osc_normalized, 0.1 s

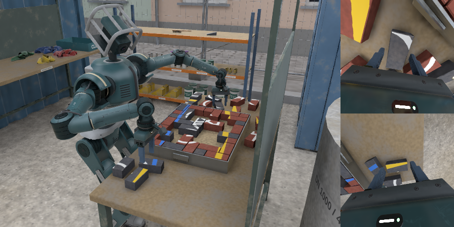R 407 -360 171, 0 0 -100, 0 -100 0, 68. L 462 550 53, 1 0 -100, -92 -39 -1, 68. Base. Camera 907 -1246 811, -37 83 -41, 91 41 0

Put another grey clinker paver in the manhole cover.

[0.000, 0.000, 0.000, 0.000, 0.000, 0.000, -0.23, 0.000, 0.000, 0.000, 0.000, 0.000, 0.000, 0.26, 0.000, 0.000, 0.000]
